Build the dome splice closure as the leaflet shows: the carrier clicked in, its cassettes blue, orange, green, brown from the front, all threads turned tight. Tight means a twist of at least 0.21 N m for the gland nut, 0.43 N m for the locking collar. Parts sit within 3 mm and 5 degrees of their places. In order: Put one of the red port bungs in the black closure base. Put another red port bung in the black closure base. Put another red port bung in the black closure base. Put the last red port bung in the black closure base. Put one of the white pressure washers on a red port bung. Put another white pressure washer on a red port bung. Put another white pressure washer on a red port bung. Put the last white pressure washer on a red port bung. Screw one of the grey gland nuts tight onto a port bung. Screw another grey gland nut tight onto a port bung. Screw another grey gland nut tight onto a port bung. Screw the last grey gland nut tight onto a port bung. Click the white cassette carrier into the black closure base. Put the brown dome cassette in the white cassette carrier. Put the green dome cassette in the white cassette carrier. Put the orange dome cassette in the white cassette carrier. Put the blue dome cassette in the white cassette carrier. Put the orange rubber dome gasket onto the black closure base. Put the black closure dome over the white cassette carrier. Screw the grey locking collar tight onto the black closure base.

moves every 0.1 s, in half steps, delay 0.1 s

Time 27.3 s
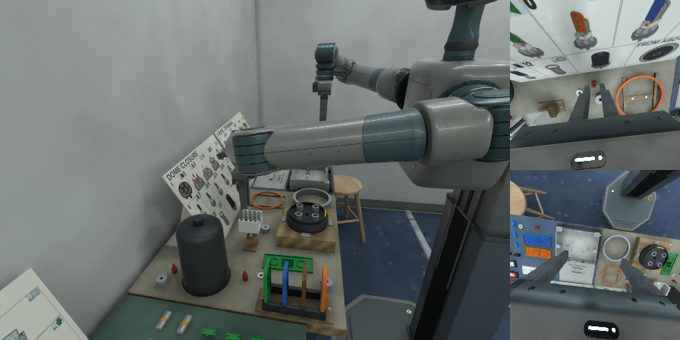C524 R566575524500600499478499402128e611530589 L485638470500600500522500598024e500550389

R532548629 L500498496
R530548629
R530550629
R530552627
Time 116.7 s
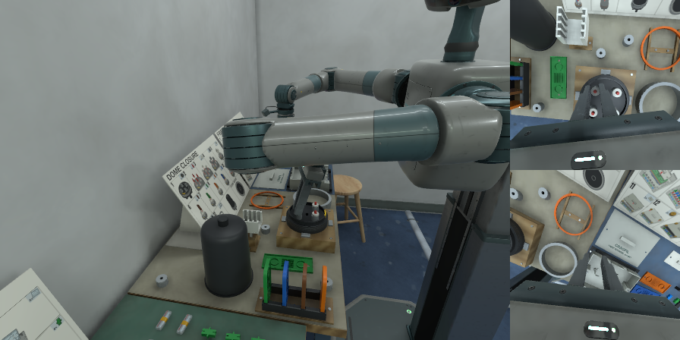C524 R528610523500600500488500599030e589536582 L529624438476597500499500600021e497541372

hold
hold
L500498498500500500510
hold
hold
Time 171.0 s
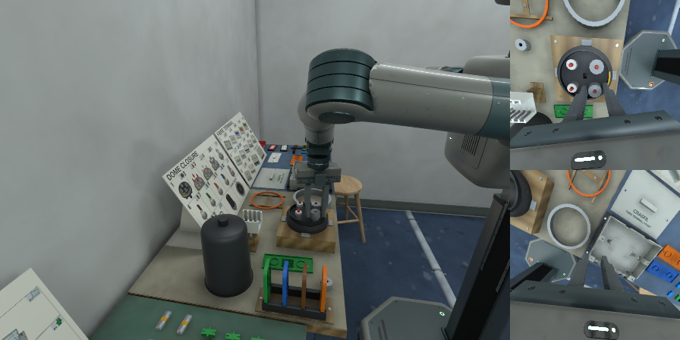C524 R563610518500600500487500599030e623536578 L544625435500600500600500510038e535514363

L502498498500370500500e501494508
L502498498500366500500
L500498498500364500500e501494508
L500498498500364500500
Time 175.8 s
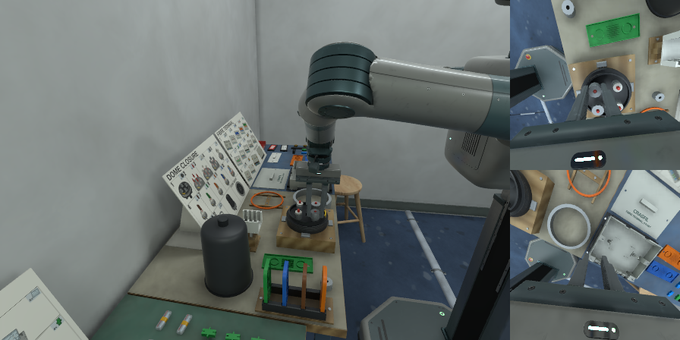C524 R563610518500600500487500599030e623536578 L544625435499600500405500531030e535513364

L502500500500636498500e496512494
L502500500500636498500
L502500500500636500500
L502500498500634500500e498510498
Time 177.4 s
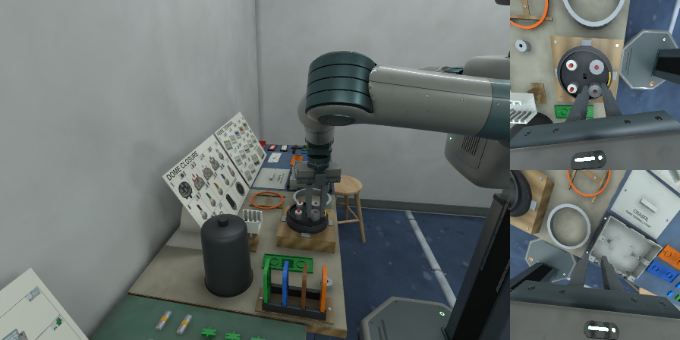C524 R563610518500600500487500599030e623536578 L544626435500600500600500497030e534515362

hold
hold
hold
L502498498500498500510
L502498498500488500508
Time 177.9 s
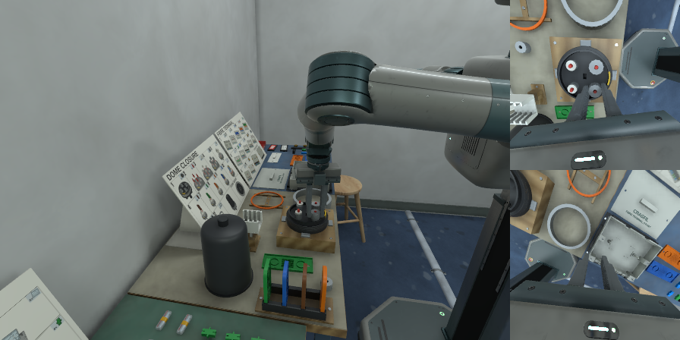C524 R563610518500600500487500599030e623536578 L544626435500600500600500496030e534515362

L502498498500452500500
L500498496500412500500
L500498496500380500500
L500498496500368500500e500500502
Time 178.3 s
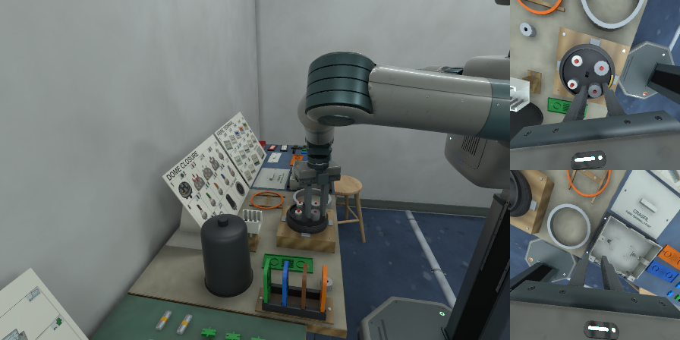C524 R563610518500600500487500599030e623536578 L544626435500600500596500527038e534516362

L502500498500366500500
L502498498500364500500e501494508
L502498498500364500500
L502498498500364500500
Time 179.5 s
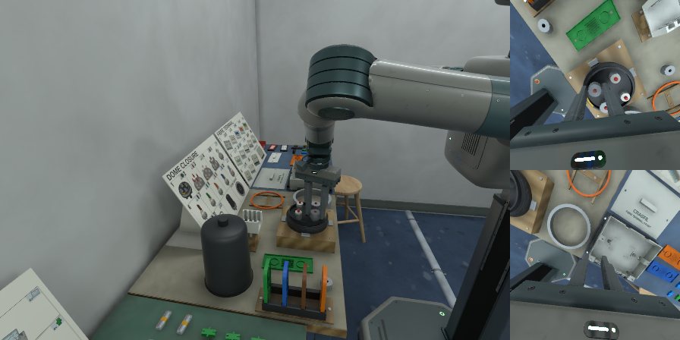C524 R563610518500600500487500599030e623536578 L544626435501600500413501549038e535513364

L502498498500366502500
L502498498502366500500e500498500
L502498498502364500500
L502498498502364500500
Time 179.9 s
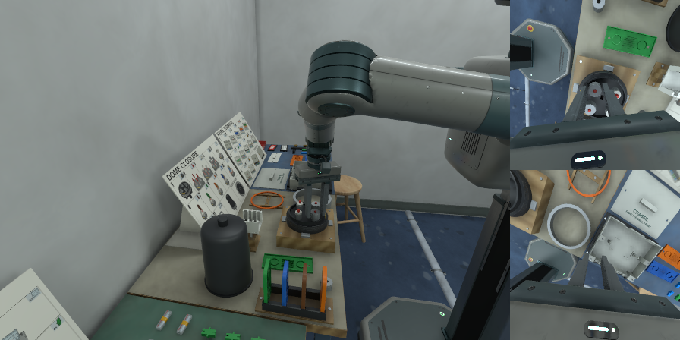C524 R563610518500600500487500599030e623536578 L544625435500600500404500474038e535512364

L502500498500364500500e501494508
L502500498500366500500
L502498498500366500500
L502498498500364500500e502492506
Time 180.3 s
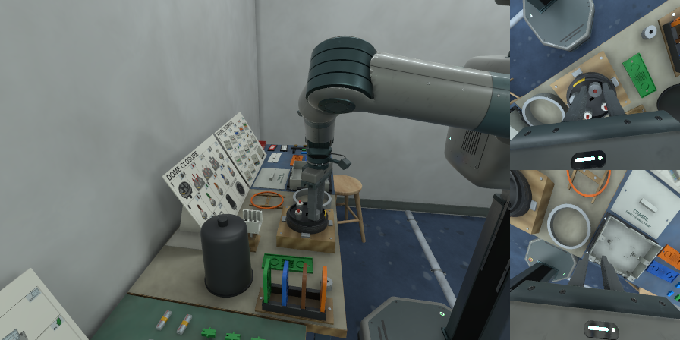C524 R563610518500600500487500599030e623536578 L544626435500600500450500413038e535511365

L502496496500364500500
L500498496500364500500
L500498498500364500500e503492512
L502498498500372500500
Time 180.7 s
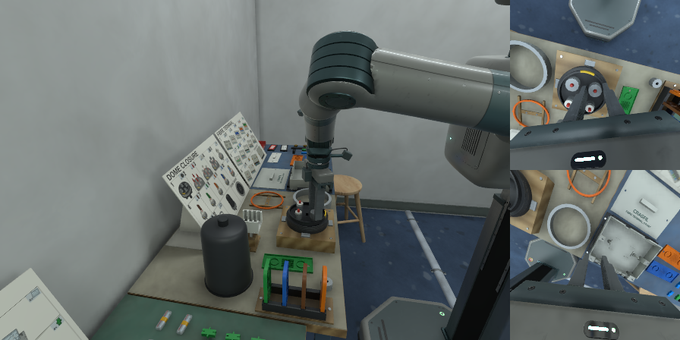C524 R563610518500600500487500599030e623536578 L544625435500600500536500407038e536509366

L502498498500408500500
hold
L502498498500484500500
hold
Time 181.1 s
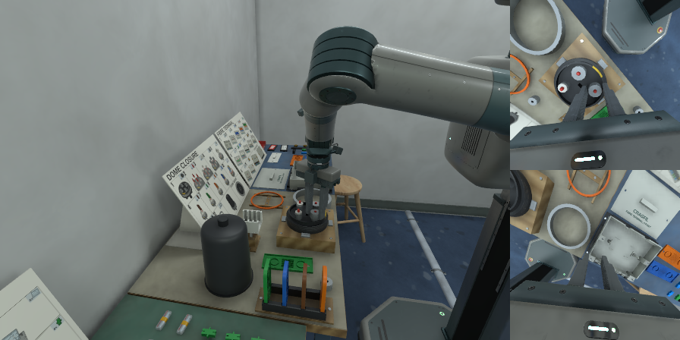C524 R563610518500600500487500599030e623536578 L544625435500600500570500428038e536507367

hold
hold
L502498498500502500481
L502498498500512500500
L500500498500548500500
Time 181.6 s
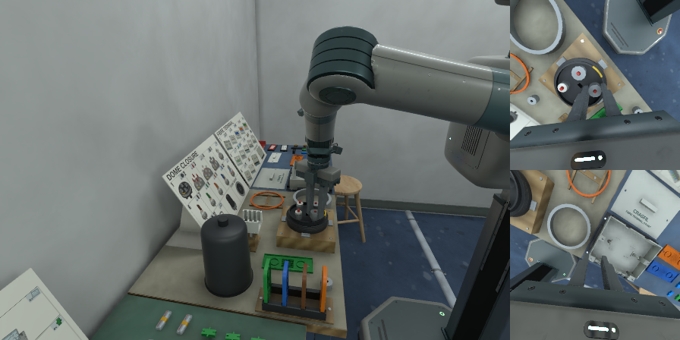C524 R563610518500600500487500599030e623536578 L544625435500600500569500427029e536507367

L500500498500588500500
L500500498500620500500e496512496
L500500498500632500500
L500500498500634500500
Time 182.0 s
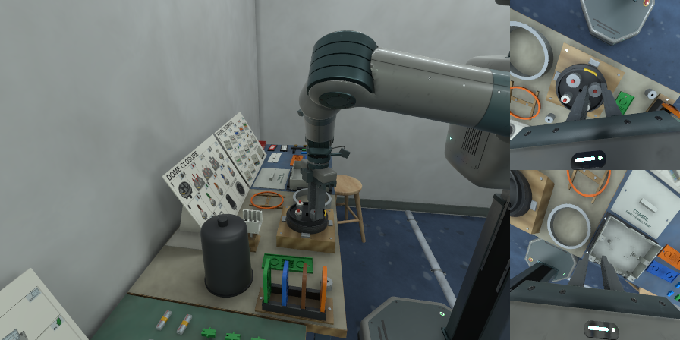C524 R563609518500600500487500599030e623536578 L544625435500600500527500404029e536509366

L500500498500634500500e496512494
L500500498500636500500
L500500498500636500500
L500500498500636500500e497512492
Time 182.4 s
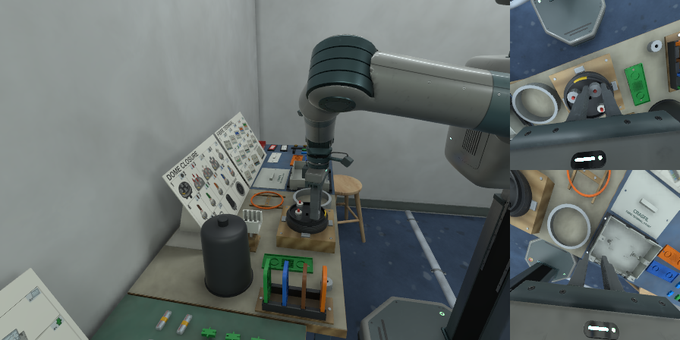C524 R563610518500600500487500599030e623536578 L544625435500600500451500413029e536510365

L500500498500634500500
L500500498502636500500e498510496
L502500498500636500500
L502500500500636500500
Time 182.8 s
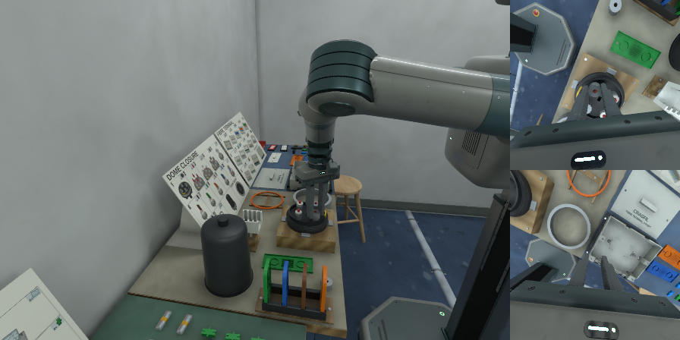C524 R563610518500600500487500599030e623536578 L544625435500600500404500473029e535512364

L502500500500636500500e498508498
L502500500500634500500
L502500500500636500500
L502500498500636498500e498510498
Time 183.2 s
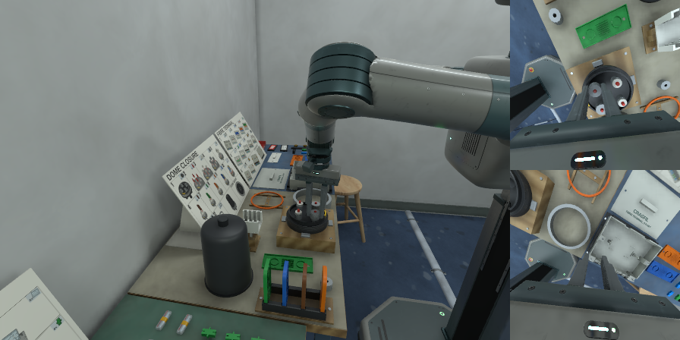C524 R563610518500600500487500599030e623536578 L544625435500600500413500549029e535513364

L502500498500636498500
L502500498500634498500
L502500498500634500500e498510498
L502500498500636500500
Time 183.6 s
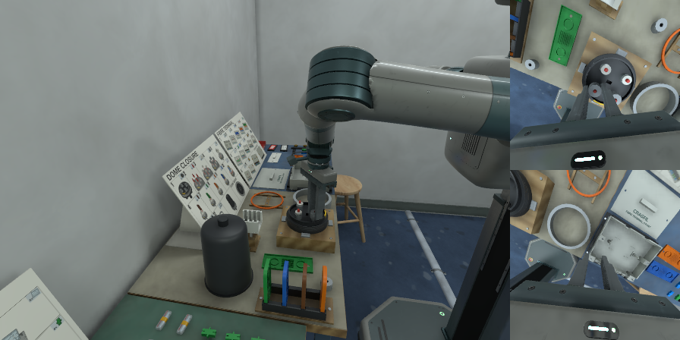C524 R563610518500600500487500599030e623536578 L544626435500600500472500596029e535514363

L502500498500636500500
L502500498500636500500e498510498
L502500498500636500500
L502500498500636500500
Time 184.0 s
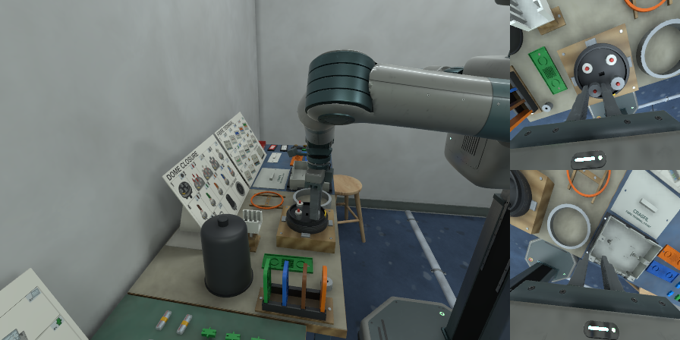C524 R563610518500600500487500599030e623536578 L544626435500600500549500587029e534515362

L502500498500636500500e500504504
L502500498500634500500
L502500498500628500500
L502498498500592500500
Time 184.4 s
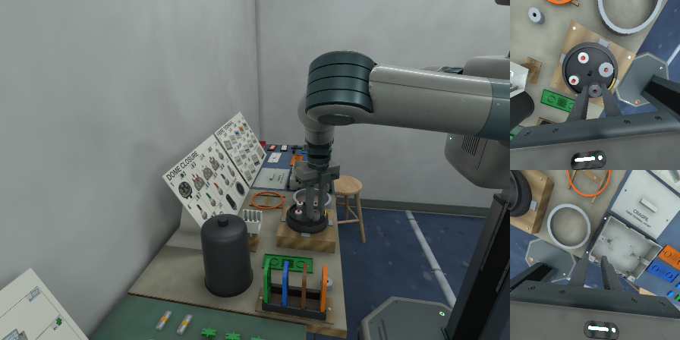C524 R563610518500600500487500599030e623536578 L544626435500600500596500528029e534515362

hold
hold
hold
hold
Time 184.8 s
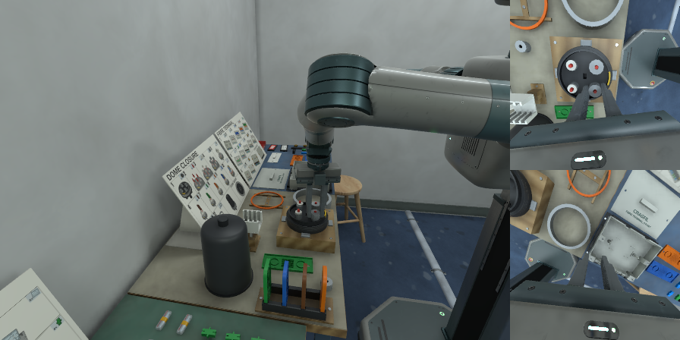C524 R563610518500600500487500599030e623536578 L544626435500600500600500497029e534516362

L502498498500498500510
L502498498500490500509
L502498498500452500500
L500498498500412502500e500498502
L500498496500380502500
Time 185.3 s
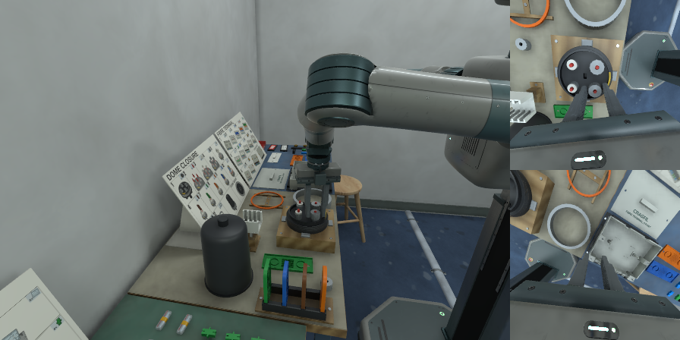C524 R563610518500600500487500599030e623536578 L544626435501600500600499504038e534516362

L500498496500370500500e502494506
L502498498500366500500
L502498498500364500500
L502498498500364500500e500500504
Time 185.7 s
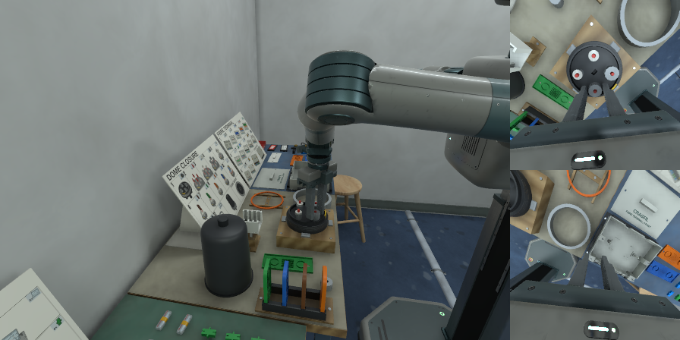C524 R563610518500600500487500599030e623536578 L544626435500600500573500569038e535515362

L502500498500364500500
L502500498502366500500e500498502
L502500498502366500500
L502498496502364500500e502494504
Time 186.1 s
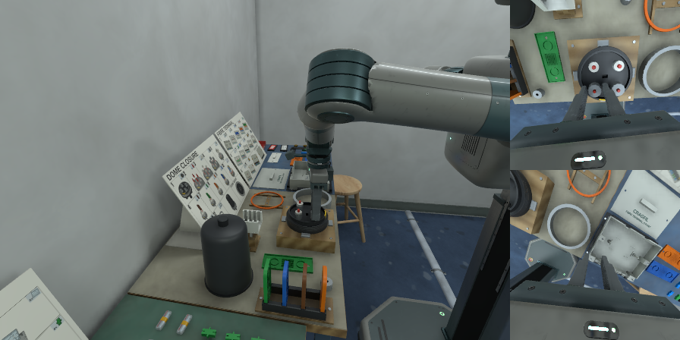C524 R563610518500600500487500599030e623536578 L544626435500600500503500600038e535515363

L502498496500364500500
L502498498500364500500
L502498498500366500500
L500496498500366500500e502494506
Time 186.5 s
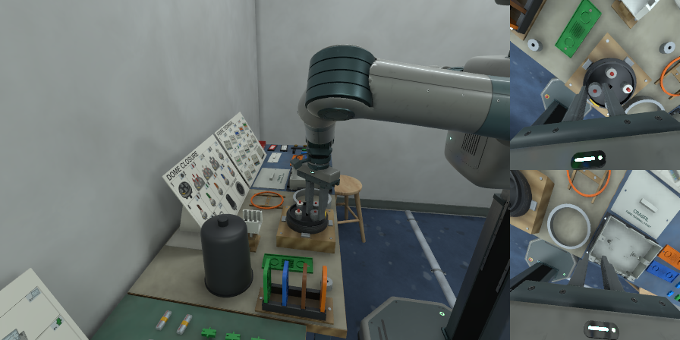C524 R563610518500600500487500599030e623536578 L544626435500600500431500572038e535513364

L500498498500364500500
L500498498502364500500
L502498498502364502500
L502498496500366502500e502492506
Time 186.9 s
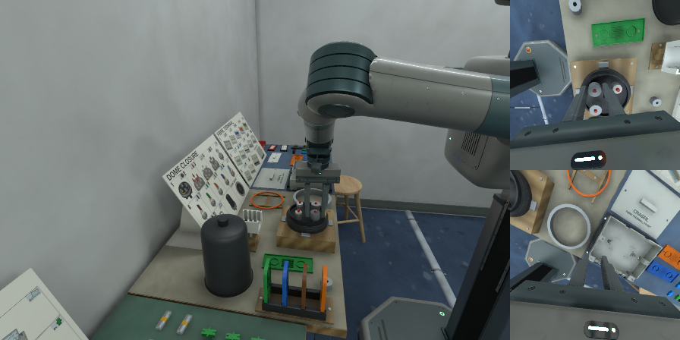C524 R563610518500600500487500599030e623536578 L544626435500600500400500493038e535512364

L502498498500366500500
L502498498500366500500
L502498498500364500500e501494508
L502498498500364500500
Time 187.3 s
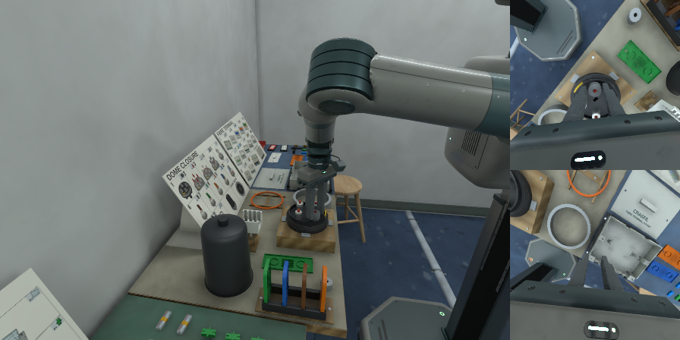C524 R563610518500600500487500599030e623536578 L544625435500600500427500431038e535511365

L502498498500364500500
L502498498500364500500
L500498496500364500500e502492504
L500498496500366502500
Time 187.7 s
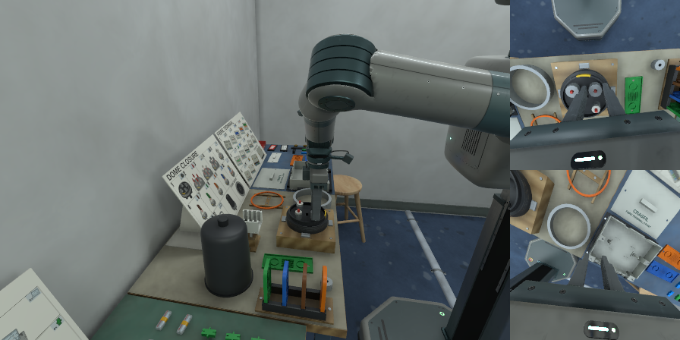C524 R563610518500600500487500599030e623536578 L544625435500600500497500400038e536510366

L500498498500372502500
L502498498500408500500
hold
hold
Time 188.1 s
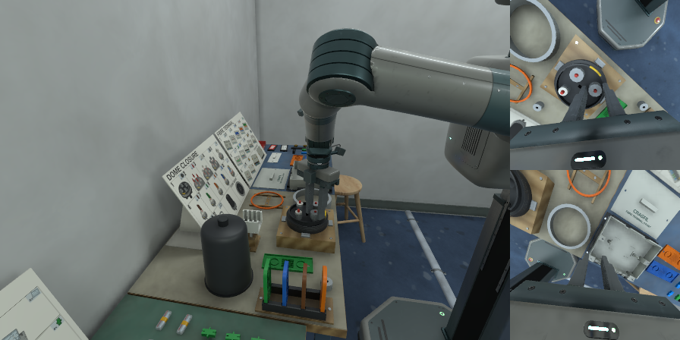C524 R563610518500600500487500599030e623536578 L544625435500600500565500424038e536508367

hold
hold
L502498498500502502481
L502498498500512502500
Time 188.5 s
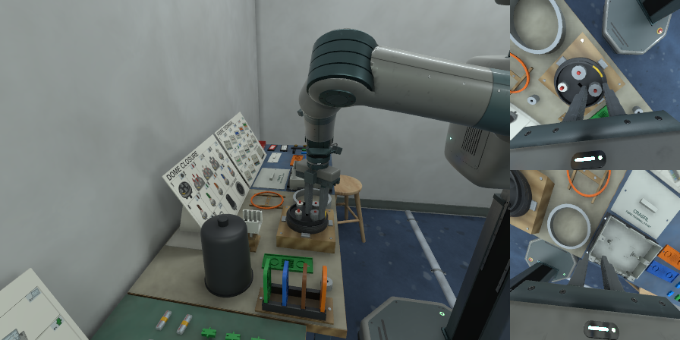C524 R563610518500600500487500599030e623536578 L544625435500600500570499428030e536508366

L502498498500548500500e500502502
L502498498500590500500
L502498498500620500500
L502498498500632500500e496514494
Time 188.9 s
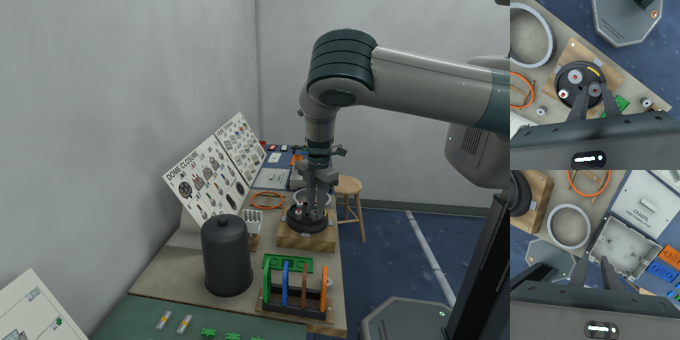C524 R563610518500600500487500599030e623536578 L544625435500600500544500410030e536508367

L502498498500636500500
L502500498500636500500e496510494
L502498498500638500500
L502498498500636500500
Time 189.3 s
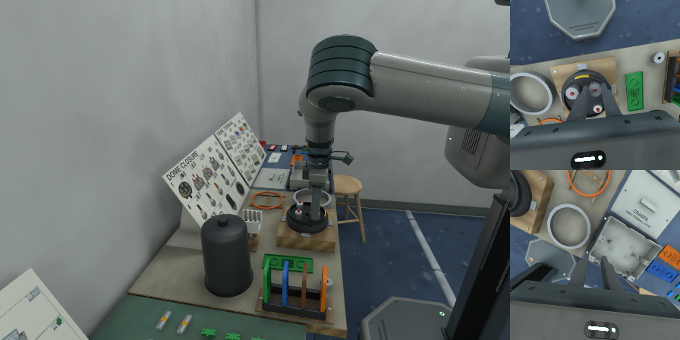C524 R563610518500600500487500599030e623536578 L544625435500600500468500405030e536510365

L502498498500636500500e498510498
L502498498500636500500
L502498498500638500500
L502498498500638500500e498510498
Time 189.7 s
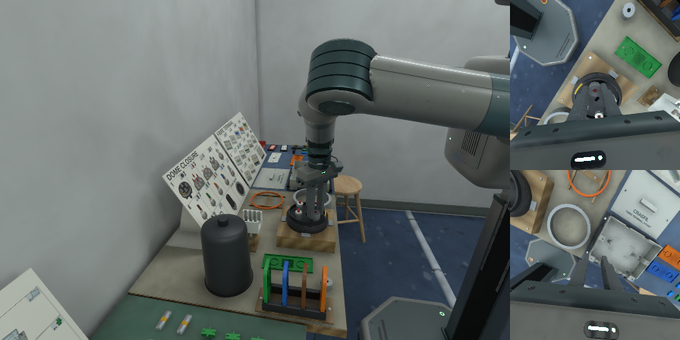C524 R563610518500600500487500599030e623536578 L544625435500600500410500456030e535511365

L502498498500638500500
L502498498500636500500
L502498498500636500500e498510498
L500498498500636500500
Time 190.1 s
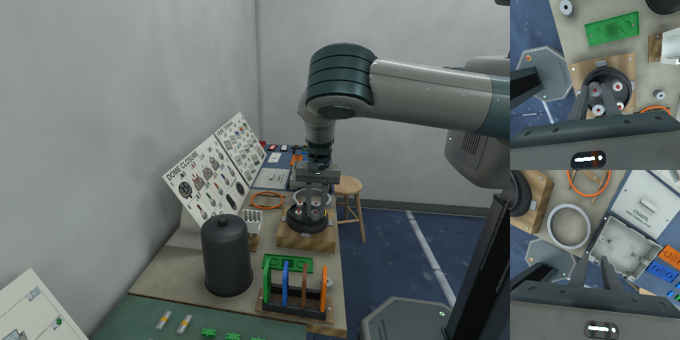C524 R563610518500600500487500599030e623536578 L544626435500600500409500542030e535513363

L500498498500638500500
L500498498500638500500e498508498
L500500498500636500500
L500500498500636500500
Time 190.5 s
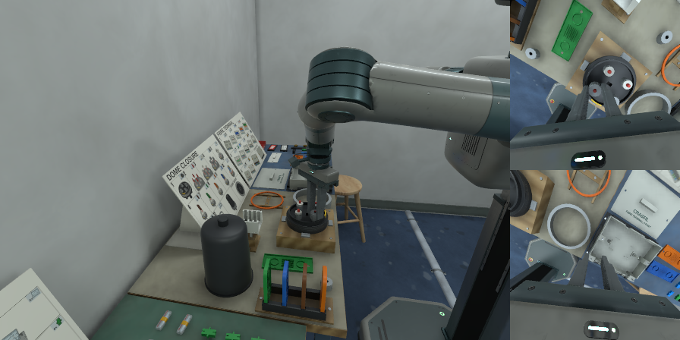C524 R563609518500600500487500599030e623536578 L544626435500600500458500591030e535514363

L500498498500636500500e498508498
L500498498500636500500
L500498498500636502500e500504502
L500498498500638502500
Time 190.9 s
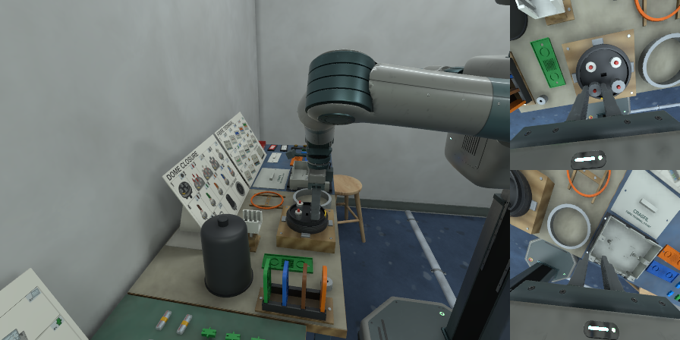C524 R563610518500600500487500599030e623536578 L544626435500600500535500594030e534515362

L500498498500638502500e500504502
L500498500500630500500
L502498500500594500500
L502498500
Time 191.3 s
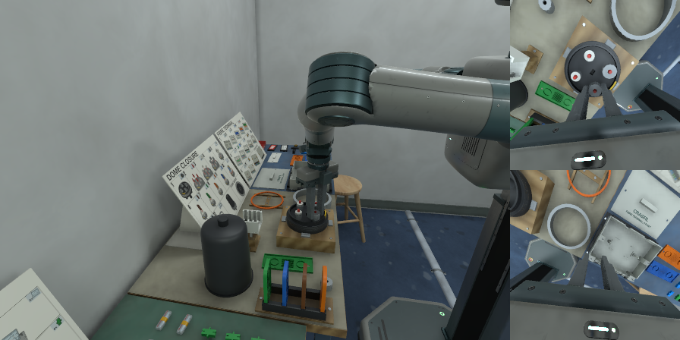C524 R563610518500600500487500599030e623536578 L544626435500600500590500544030e534516362

hold
hold
hold
hold
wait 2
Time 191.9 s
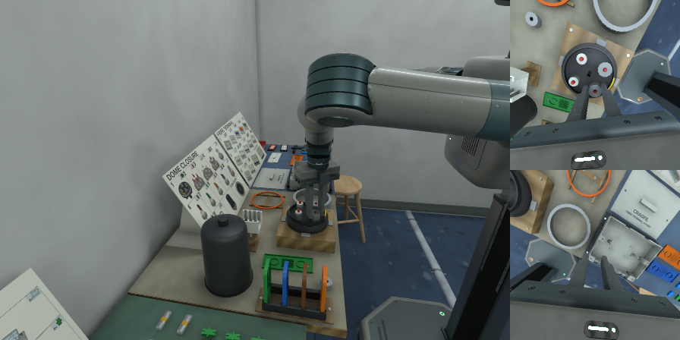C524 R563610518500600500487500599030e623536578 L544626435500600500595500531030e534516362

L504498496
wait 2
L504498496500520500500
L504498496500536500500e500500502
L504498498500536500500
hold
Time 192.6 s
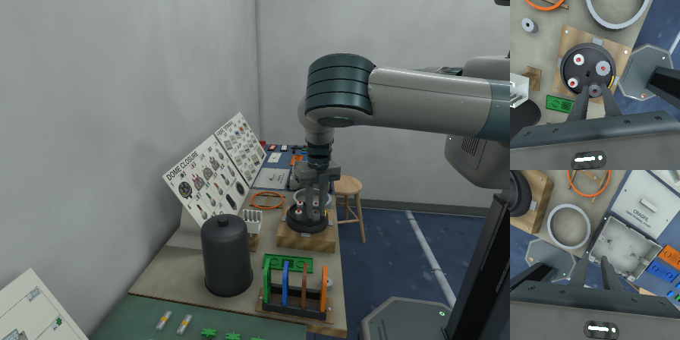C524 R563610518500600500487500599030e623536578 L544626435500600500598500520030e534516362

hold
hold
hold
L502498498500500500500
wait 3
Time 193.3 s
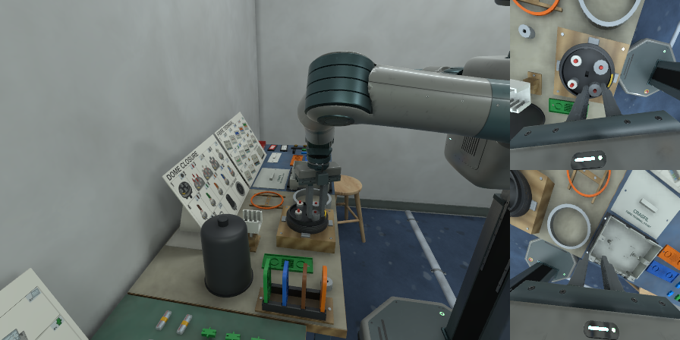C524 R563610518500600500487500599030e623536578 L544626435500600499599500515029e534515362

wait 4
L502498498500500500511
hold
hold
hold
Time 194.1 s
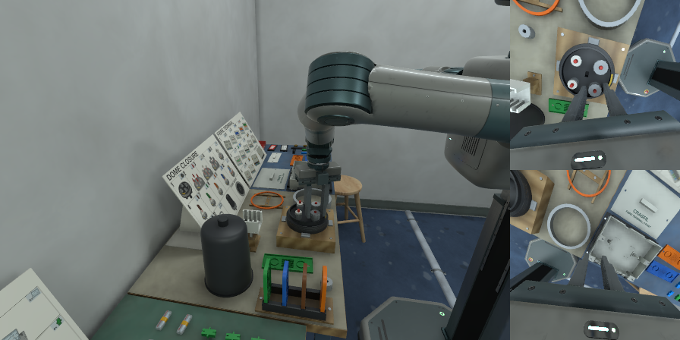C524 R563610518500600500487500599030e623536578 L544626435500600499599500515040e534515362

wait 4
L500498498502502500500
hold
hold
hold
